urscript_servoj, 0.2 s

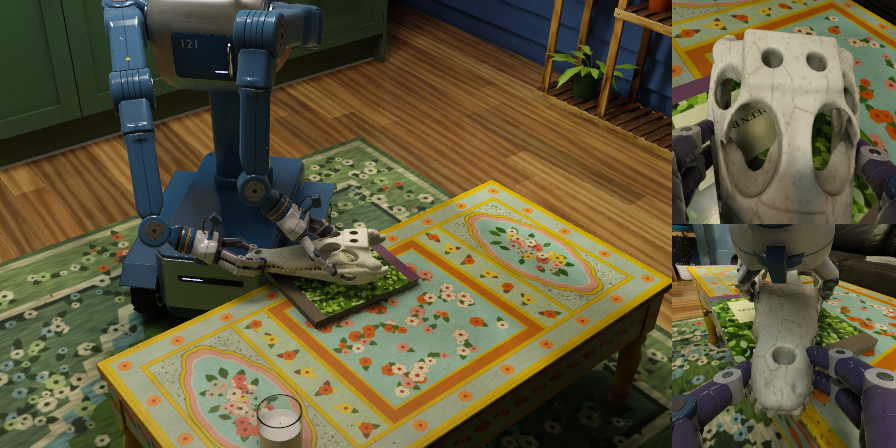R joints 85 -22 47 86 -66 -58, 544 202 64, -16 93 -32, 97 21 14, 40, tips 0 -31 145, 12 25 146, -12 27 147. L joints 114 -5 96 112 49 73, 516 366 76, -1 73 -68, 99 9 8, 108, tips 0 63 147, 12 -62 147, -12 -62 147. Torso joints 385. Camera 1998 587 1181, -82 -12 -56, -15 99 1
servoj([1.4899, -0.3804, 0.8175, 1.5048, -1.1600, -1.0132]) # right
rq_move(173) # right
set_thumb([0.000, -0.031, 0.145]) # right
set_index([0.012, 0.025, 0.146]) # right
set_middle([-0.012, 0.027, 0.147]) # right
servoj([1.9968, -0.0929, 1.6699, 1.9554, 0.8558, 1.2677]) # left
rq_move(37) # left
set_thumb([0.000, 0.063, 0.147]) # left
set_index([0.012, -0.062, 0.147]) # left
set_middle([-0.012, -0.062, 0.147]) # left
set_torso([0.385])

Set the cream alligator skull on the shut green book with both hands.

servoj([1.4688, -0.3822, 0.8068, 1.5045, -1.1558, -1.0229]) # right
rq_move(202) # right
set_thumb([0.000, -0.002, 0.133]) # right
set_index([0.012, 0.000, 0.138]) # right
set_middle([-0.012, 0.001, 0.137]) # right
servoj([1.9814, -0.0918, 1.6749, 1.9433, 0.8562, 1.2939]) # left
rq_move(67) # left
set_thumb([0.000, 0.030, 0.147]) # left
set_index([0.012, -0.037, 0.149]) # left
set_middle([-0.012, -0.035, 0.149]) # left
